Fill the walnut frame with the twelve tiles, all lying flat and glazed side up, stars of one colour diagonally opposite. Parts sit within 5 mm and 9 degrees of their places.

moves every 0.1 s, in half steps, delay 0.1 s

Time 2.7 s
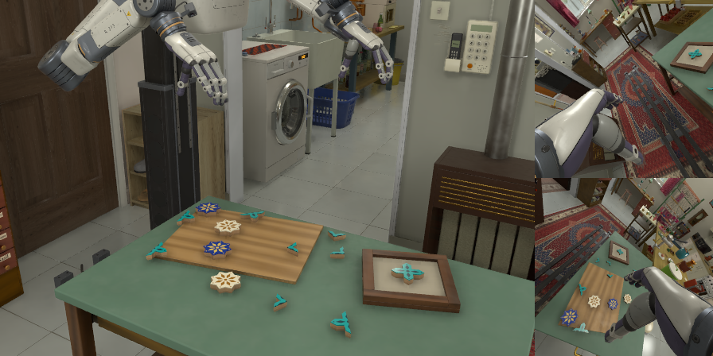C523 R465576549500600500586500449096t515488623i521606624m504606625r487607622l472604602e378568587 L564576603500600500414500551096t515512623i521394624m504394625r487393622l472396602e562553694

hold
Lm500502500
Li498500500m500519499r500511501l500502501
Li496500500m500544485r500542494l502524507
Li495500500m501555462r502563467l506554496
Lm502540457r503550448l507561468
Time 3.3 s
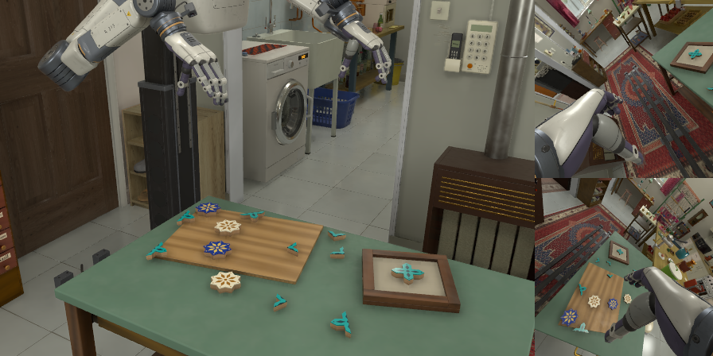C523 R465576549500600500586500449096t515488623i521606624m504606625r487607622l472604602e378568587 L564576603500600500414500551086t515512623i518395624m504428617r487424620l473411608e561553694

Li498500500m502517469l505538455
Lm501504488l501511465
Lm500501494l500500486
Lm500500495r500499495l501500495
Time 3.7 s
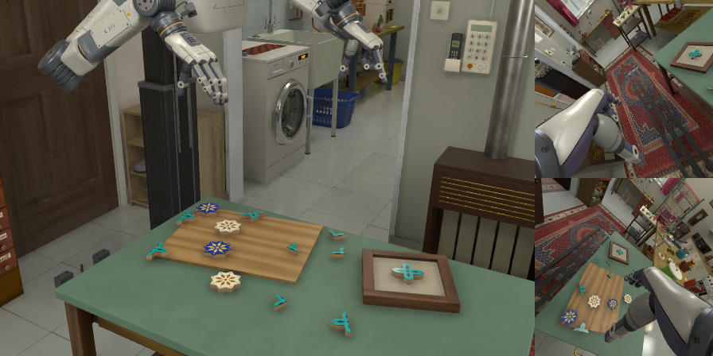C523 R465576549500600500586500449096t515488623i521606624m504606625r487607622l472604602e378568587 L564576603500600500414500551072t515512623i515395624m506456578r490460571l478462563e561553694

Ll501499497 B500500498
Ll500499497 B502500493
Lr500500499l500499499 B504500487
B505500480
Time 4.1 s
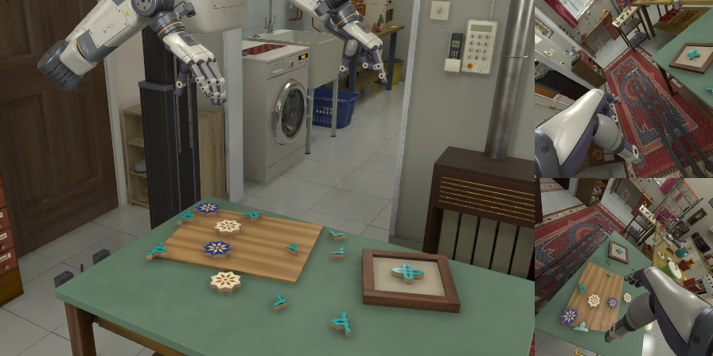C523 R464576549500600500585500448096t515488623i521606624m504606625r487607622l472604602e377568588 L564576602500600500414500552072t515512623i515394624m506456574r490459566l479461560e562553692

B507500473
B509501467
B511501461
B512501455
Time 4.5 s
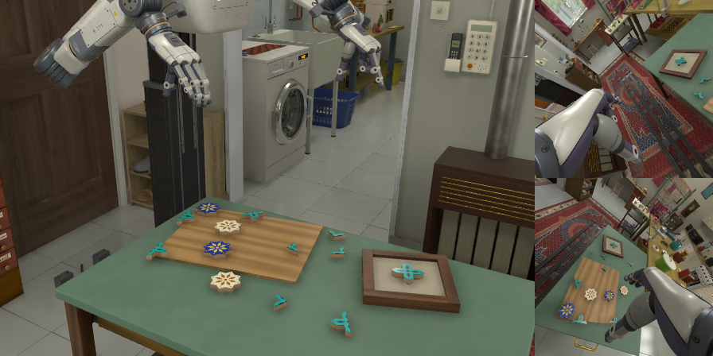C523 R456576546500600500581500441096t515488623i521606624m504606625r487607622l472604602e374568592 L560576590500600500419500559072t515512623i515394624m506456574r490459566l479461560e566553682

B514502450
B516502445
B519503439
B520505434
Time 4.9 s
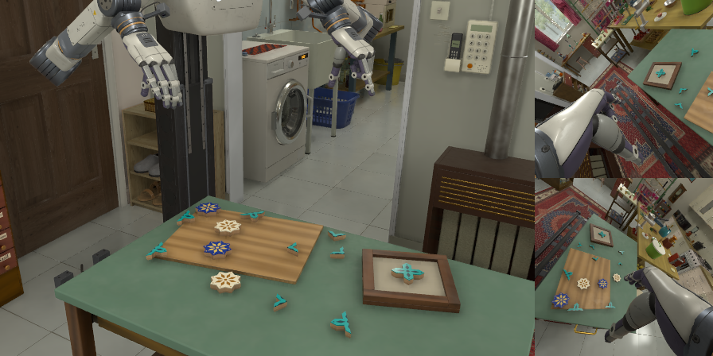C523 R441576544500600500570500429096t515488623i521606624m504606625r487607622l472604602e367568601 L551576570500600500430500571072t515512623i515394624m506456574r490459566l479461560e571553661

B521507431
B523508427
B524510425
B524512421
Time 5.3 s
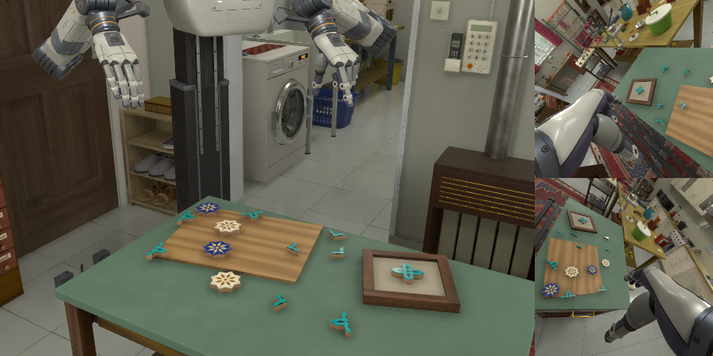C523 R421576545500600500551500414096t515488623i521606624m504606625r487607622l472604602e363568621 L534576544500600500449500586072t515512623i515394624m506456574r490459566l479461560e575553625

B524513419
B525516417
B524518417
B523519416
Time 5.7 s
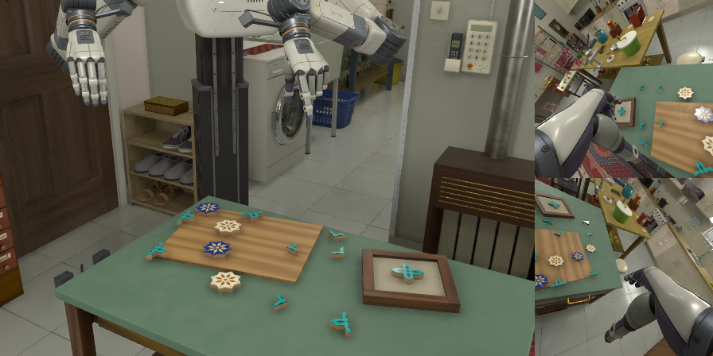C523 R405576552501600500531500405096t515488623i521606624m504606625r487607622l472604602e365568636 L515577527500600500469500595072t515512623i515394624m506456574r490459566l479461560e574553600

B521520417
B520522417
B518523418
B516523420
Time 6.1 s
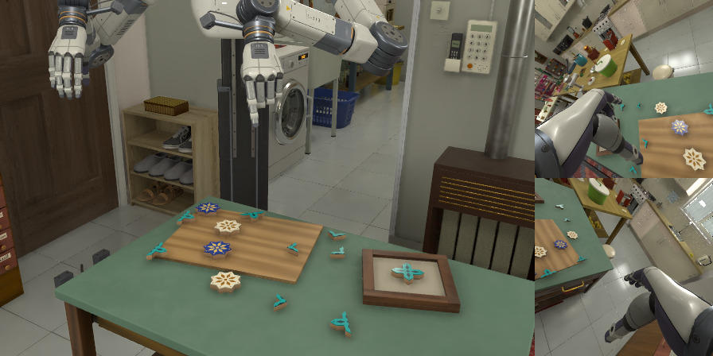C523 R392576567500600500505500400096t515488623i521606624m504606625r487607622l472604602e374568658 L492577514500600500494500600072t515512623i515394624m506456574r490459566l479461560e567553570

B514522421
B512522424
B510522427
B508521431
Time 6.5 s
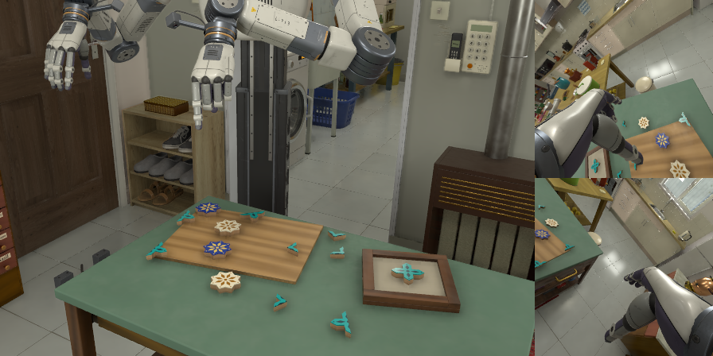C523 R385576586500600500481500402096t515488623i521606624m504606625r487607622l472604602e389568679 L469577511500600500518500598072t515512623i515394624m506456574r490459566l479461560e555553547

B506519436
B504517440
B503516445
B503514449
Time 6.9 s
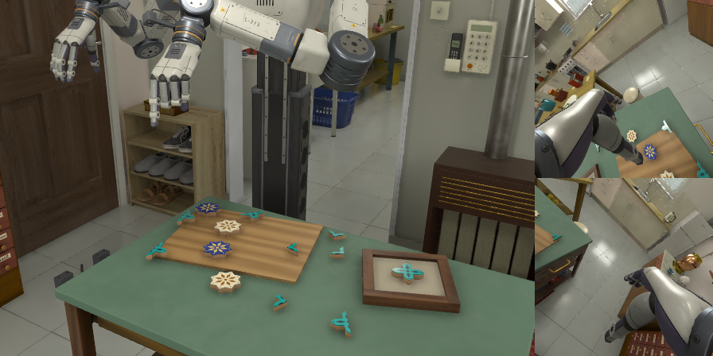C523 R383576605500600500463500407096t515488623i521606624m504606625r487607622l472604602e405568695 L451577515500600500537500593072t515512623i515394624m506456574r490459566l479461560e542553532

B502512454
B501510461
B500509467
B500507473
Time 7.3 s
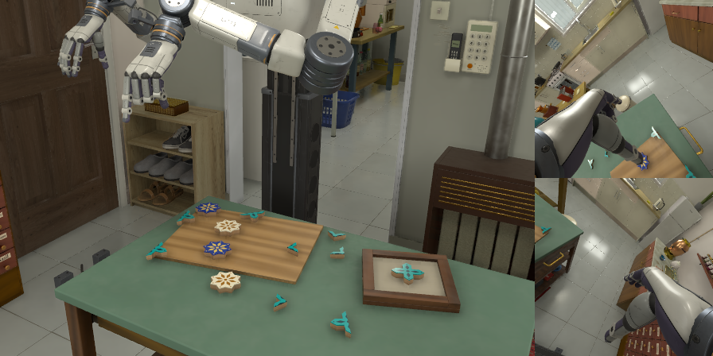C523 R384576620500600500450500414096t515488623i521606624m504606625r487607622l472604602e421568707 L438577521500600500550500587072t515512623i515394624m506456574r490459566l479461560e528553524

B500505480
B500504486
B500502493
hold
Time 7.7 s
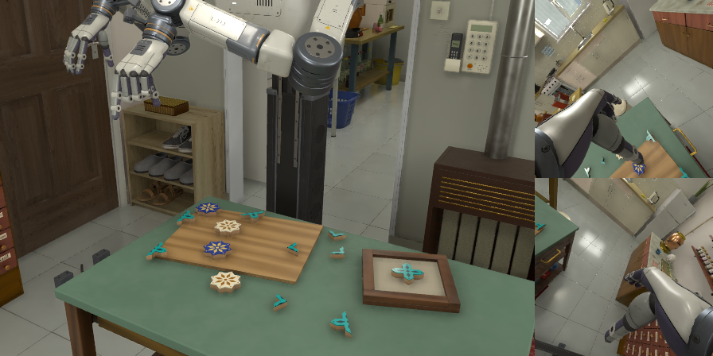C523 R384576625500600500446500416096t515488623i521606624m504606625r487607622l472604602e425568710 L435576523500600500554500584072t515512623i515394624m506456574r490459566l479461560e525553523

hold
hold
hold
hold
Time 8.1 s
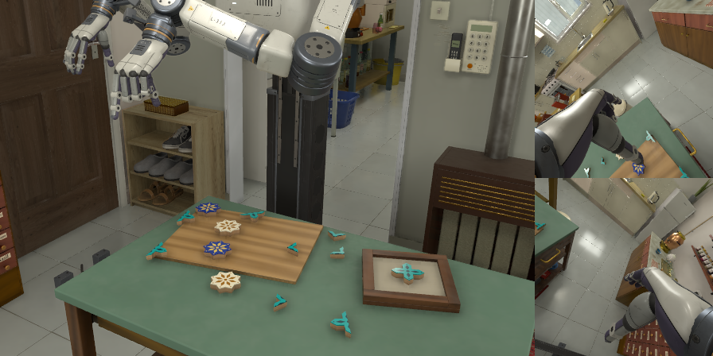C523 R384576625500600500446500416096t515488623i521606624m504606625r487607622l472604602e426568710 L435576524500600500554500584072t515512623i515394624m506456574r490459566l479461560e525553523

L511512498t500489502i500511502
L524524497500502500500
L543536493t500487501i500513501
L559542490500504500500t500490500i500511500
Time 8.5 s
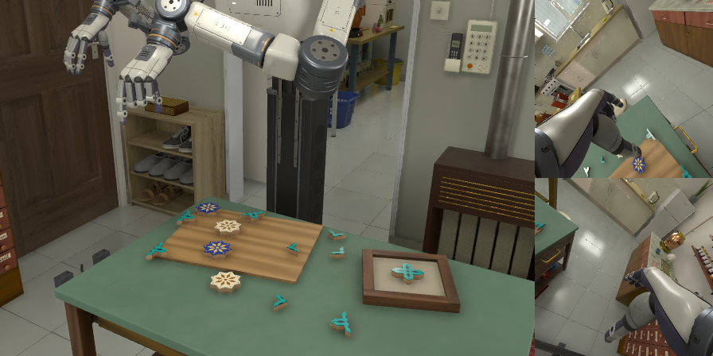C523 R384576625500600500446500416096t515488623i521606624m504606625r487607622l472604602e426568710 L438580523500600500554500584057t515502625i515405626m506456574r490459566l479461560e528555523

L577548489500504500500t500491499i500510499
L590552486500506500500t500491499i500510499
L592552487500506500500t500490500i500511500e612506501
L592552487500504500500t500489500i500513500e612498505
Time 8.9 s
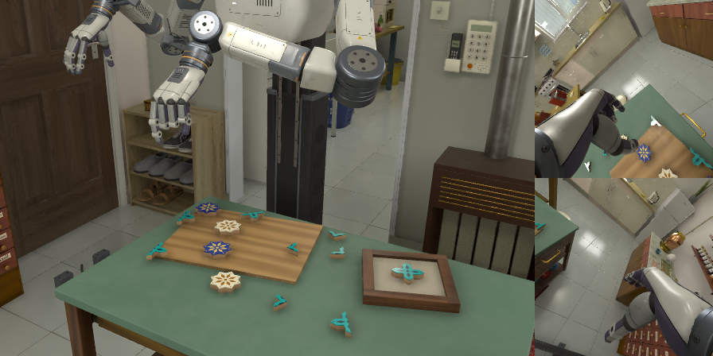C523 R384576625500600500446500416096t515488623i521606624m504606625r487607622l472604602e426568710 L458592520500600500558500582035t515489624i515420625m506456574r490459566l479461560e553559523

L591554485500504500500t500490500i500512500e610494514
L591554485502506499500t500491500i500505500e609488519
L592556487502506499500t500491500i500504500e606480521
L592556487500504500500t500498499i500504499l500500499e600474524
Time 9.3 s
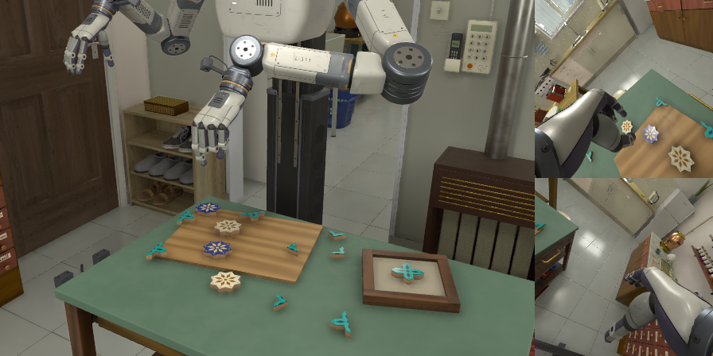C523 R384576625500600500446500416096t515488623i521606624m504606625r487607622l472604602e426568710 L475602517500600500561500580020t515478624i516430625m506456574r490459566l479461560e571558525

L591558485500504500500t501486496i502518495m500500498r500500498l500500498
L590560486500506500500t500496499i500504499m500500501r500500499l500500499
L588562487500506500500t501485497i501511497m500500498r500500498l500500499
L583564488500504500500t500503501i499495502m500500501r500500501l500500501
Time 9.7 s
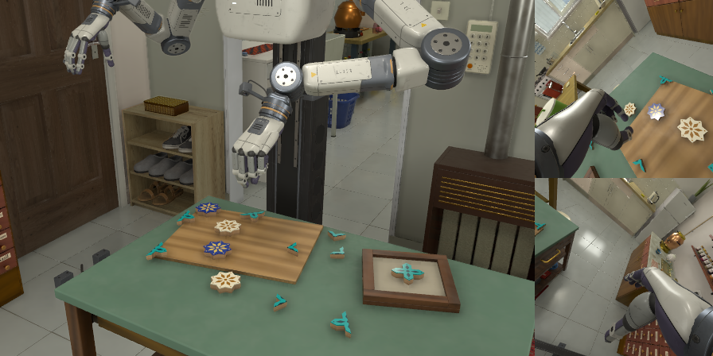C523 R384576625500600500446500416096t515488623i521606624m504606625r487607622l472604602e426568710 L495615515500600500564500577005t516469622i516441623m506456573r490460565l479461559e591552531

L581570487500504500500t500493499i500506499m500500498r500500499l500500499
L576574487500504500500t499509503i499490503m500500502r500500501l500500501
L564572490500504500500t499507502i499492502
L550570494
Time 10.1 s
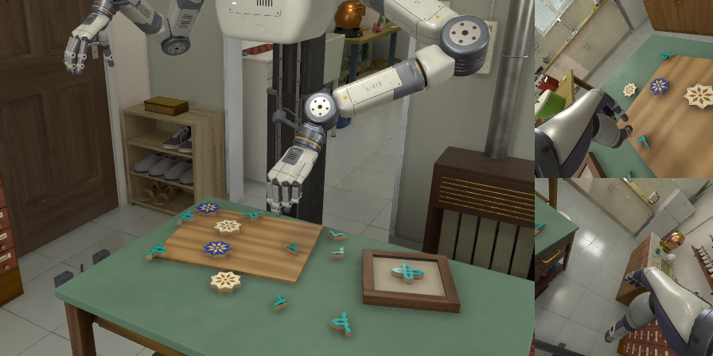C523 R384576625500600500446500416096t515488623i521606624m504606625r487607622l472604602e426568710 L512630512500600500566500575006t515468624i516439624m506456573r490460565l479461559e603546537

L532558495
L514544496
L503524498
L500508500500500500500
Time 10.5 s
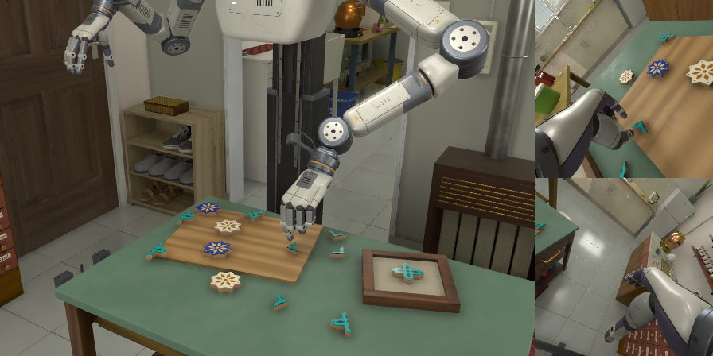C523 R384576625500600500446500416096t515488623i521606624m504606625r487607622l472604602e426568710 L518642511500600500567500575013t515473624i515434625m506456575r490460566l478461559e604548540

hold
L500500500
Le499494494
hold
hold
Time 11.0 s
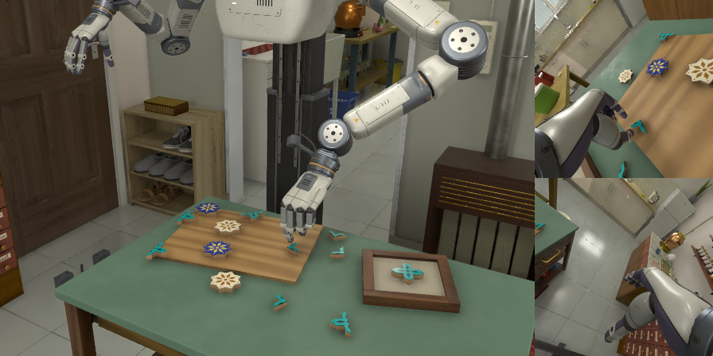C523 R384576625500600500446500416096t515488623i521606624m504606625r487607622l472604602e426568710 L518642511500600500567500574013t515473624i515434625m506456575r490460566l478461559e604549540

hold
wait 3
L501516497
L501530497500498500500
L502530499
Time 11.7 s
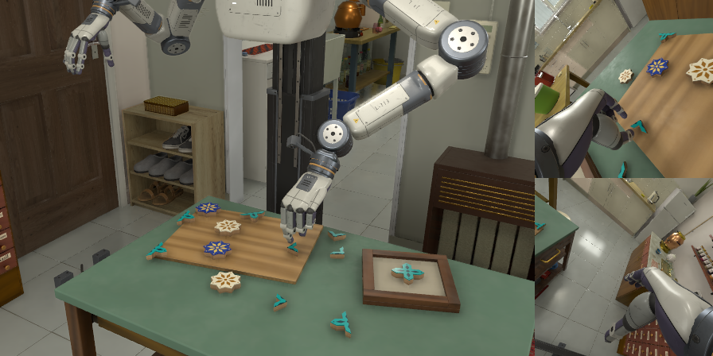C523 R384576625500600500446500416096t515488623i521606624m504606625r487607622l472604602e426568710 L518644511500600500567500574013t515473624i515434625m506456575r490460566l478461559e603549540

L502524499
L500516500
L500512500
hold
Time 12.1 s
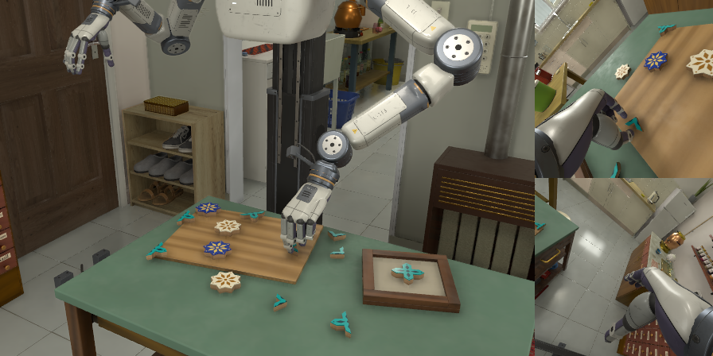C523 R384576625500600500446500416096t515488623i521606624m504606625r487607622l472604602e426568710 L518649511500600500566500575013t515473624i515434625m506456575r490460566l478461559e602553541

hold
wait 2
L500502500
L500504500
L500506500
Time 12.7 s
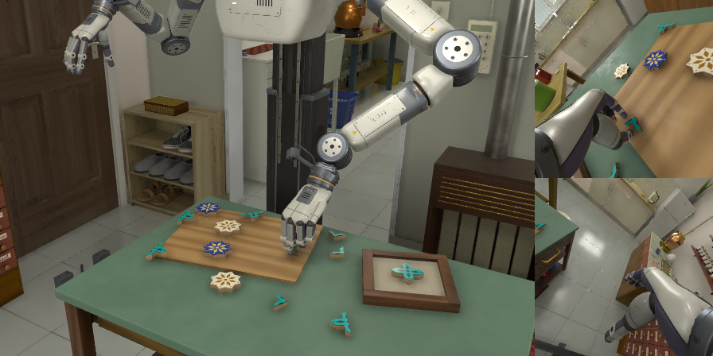C523 R384576625500600500446500416096t515488623i521606624m504606625r487607622l472604602e426568710 L518650511500600500566500575013t515473624i515434625m506456575r490460566l478461559e601554541

L500506500
L500504500
L500504500
L500506500
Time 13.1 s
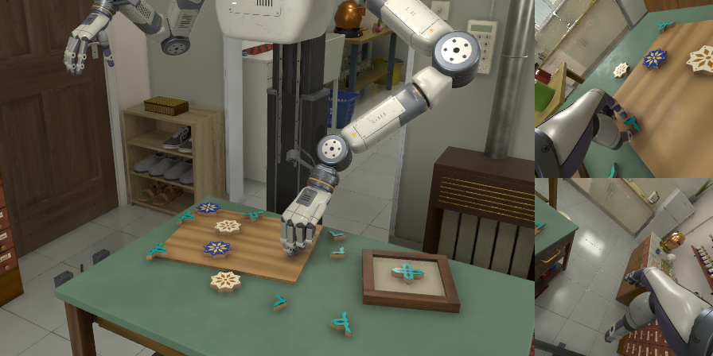C523 R384576625500600500446500416096t515488623i521606624m504606625r487607622l472604602e426568710 L518651511500600500566500575013t515473624i515434625m506456575r490460566l478461559e601554541

L500506500
L500504500
L500500500
hold
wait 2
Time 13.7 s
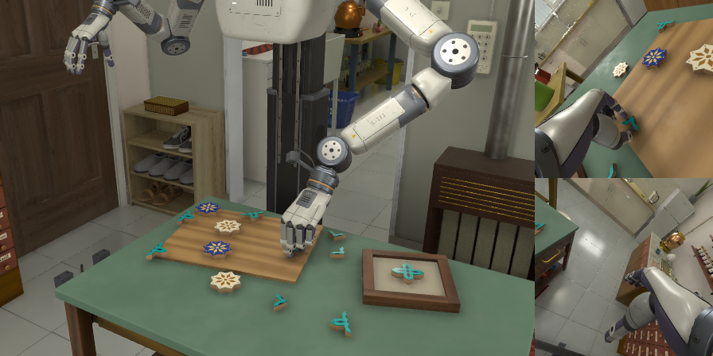C523 R384576625500600500446500416096t515488623i521606624m504606625r487607622l472604602e426568710 L518652511500600500566500575013t515473624i515434625m506456575r490460566l478461559e601555541

hold
hold
L498496501
L498494501i499499500
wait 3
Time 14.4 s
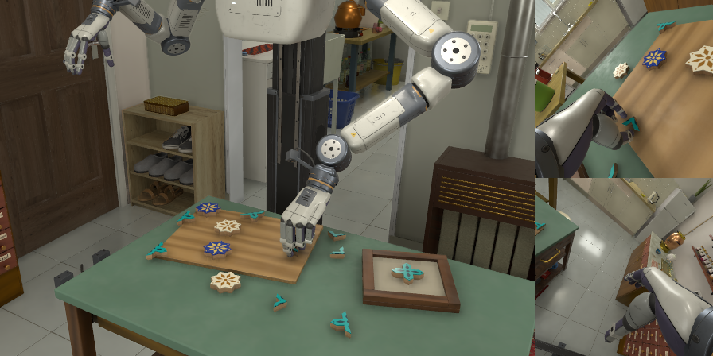C523 R384576625500600500446500416096t515488623i521606624m504606625r487607622l472604602e426568710 L518651511500600500566500575014t515473624i515433625m506456575r490460566l478461559e601554541

Lt500495500i500505500
hold
Lt500495500i501505500
Lt500495500i501505500
Lt500496500i501505500
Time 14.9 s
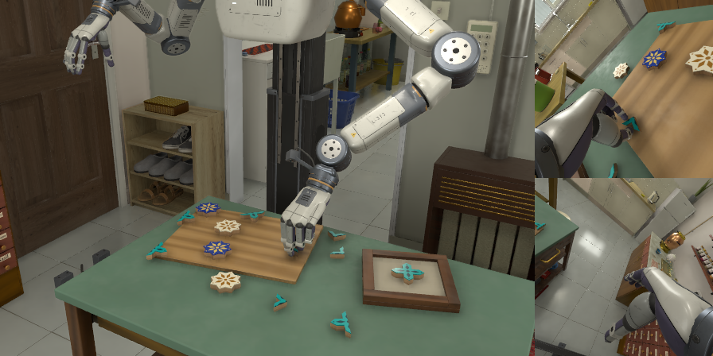C523 R384576625500600500446500416096t515488623i521606624m504606625r487607622l472604602e426568710 L518651511500600500566500575006t515468624i516439625m506456574r490460566l478461559e601554541

Lt500496500i500505500
Lt500495500i500505500
Lt500495500i500505500
Lt500497499i500504499
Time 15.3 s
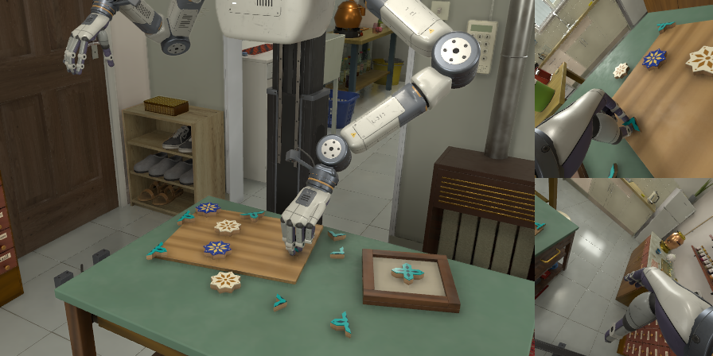C523 R384576625500600500446500416096t515488623i521606624m504606625r487607622l472604602e426568710 L518651511500600500566500575000t515464625i516443626m506456574r490460566l478461559e601554541

L500500500t501493497i502508497m500500498r500500499l500500499
Lt501489496i502512495m500500497r500500497l501500497
Lt501488496m500500497
Lt502488496i502512496m500500497r500500497l501499497
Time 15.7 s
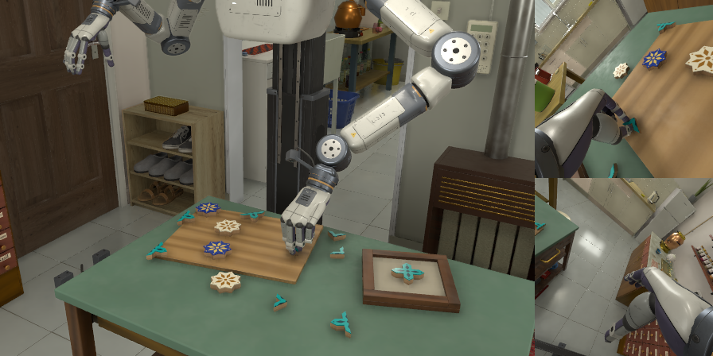C523 R384576625500600500446500416096t515488623i521606624m504606625r487607622l472604602e426568710 L518651511500600500566500575000t515464624i516445626m506456572r490460564l479461557e601554541

Li502511496m500500497r500500497l501499498
Lm500500497l500500498
Lm500500497r500500497l500500498
hold
L500492500m500500497r500499497l500499498
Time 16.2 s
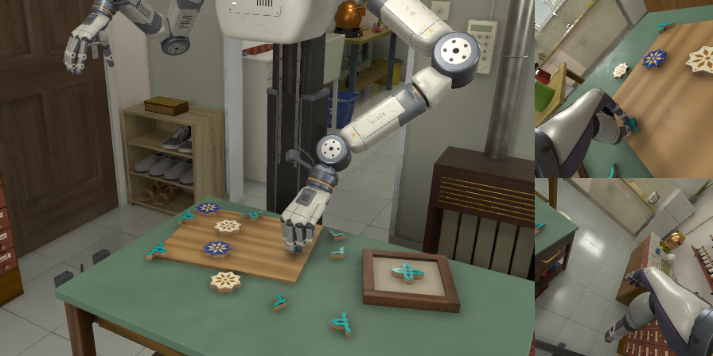C523 R384576625500600500446500416096t515488623i521606624m504606625r487607622l472604602e426568710 L518651511500600500566500575000t515463624i516445626m506456568r491460560l479460554e601554541

L498476501496500498500
L509462499494506494500m500500497l500499498
L526454496493518492500r499499499
L549458489492532495500
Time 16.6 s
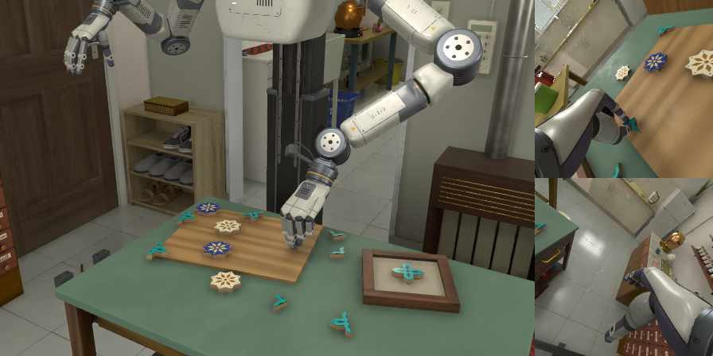C523 R384576625500600500446500416096t515488623i521606624m504606625r487607622l472604602e426568710 L519646511502600498567500574000t515463624i516445626m506456565r491459557l479459552e602552541

L569470487492544495500m500499498r499499499l500499499
L581484484492552495500
L585492482492554498500
L586496484492554498500
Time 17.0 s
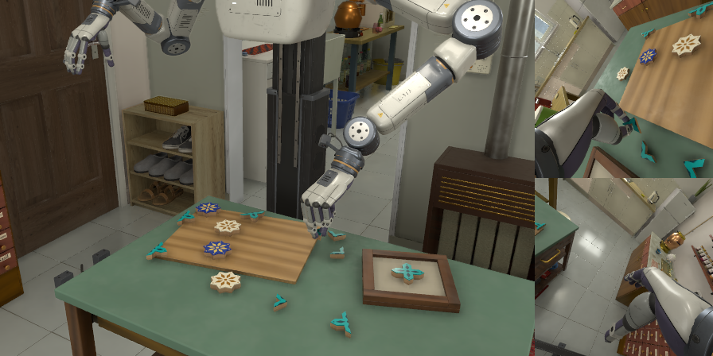C523 R384576625500600500446500416096t515488623i521606624m504606625r487607622l472604602e426568710 L532640508505599490587501550000t515463624i516445626m506455563r490458556l478458551e610536540

L586500484492554498500
L580506483491550501500
L573512487493546500500
L563518493495540499500
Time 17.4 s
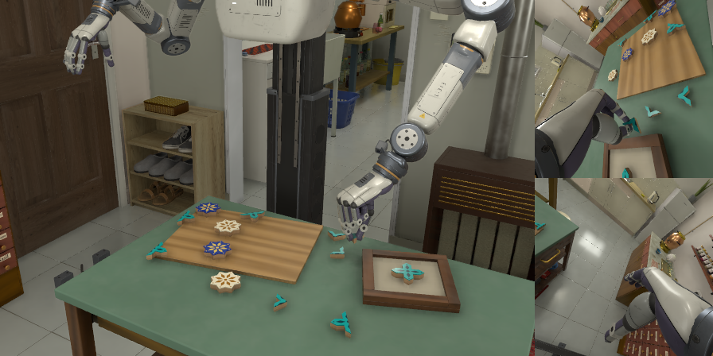C523 R384576625500600500446500416096t515488623i521606624m504606625r487607622l472604602e426568710 L550639504500598482599502513000t515463624i516445626m506455562r490458556l478458551e613525539

L544520492497528499500
L524518497500516500500
L509510499
hold
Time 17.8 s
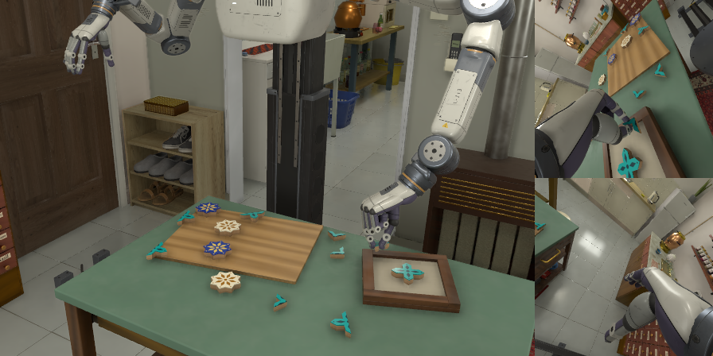C523 R384576625500600500446500416096t515488623i521606624m504606625r487607622l472604602e426568710 L560643503496598480599502490000t515463624i516445626m506455562r490458556l478458551e612526538

hold
hold
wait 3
L499508498
L496516498
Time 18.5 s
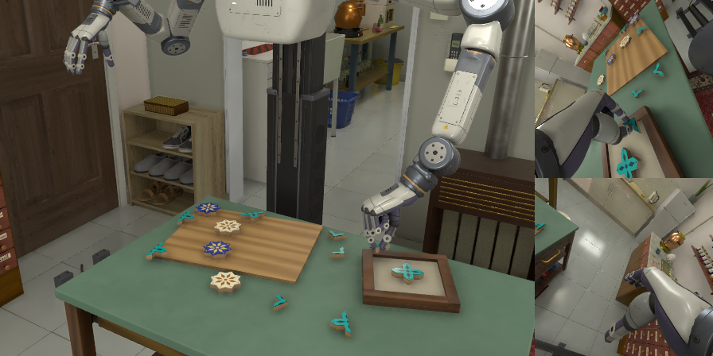C523 R384576625500600500446500416096t515488623i521606624m504606625r487607622l472604602e426568710 L560644502496598480599502490000t515463624i516445626m506455562r490458556l478458551e612526538

L496518498499500503500
L497516499
L499514503
L498508504
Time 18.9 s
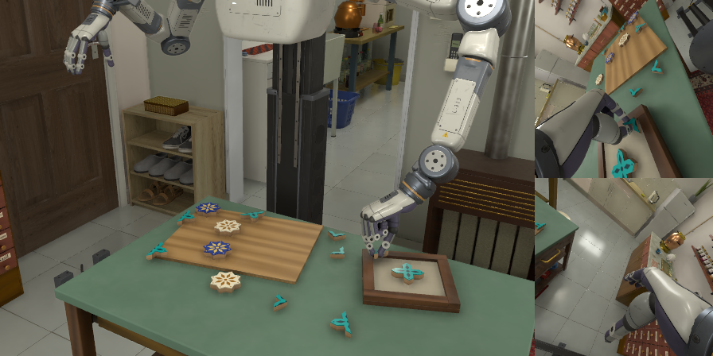C523 R384576625500600500446500416096t515488623i521606624m504606625r487607622l472604602e426568710 L560647502495598480599503490000t515463624i516445626m506455562r490458556l478458551e611530538

L499504503
L498502501
hold
L500500500
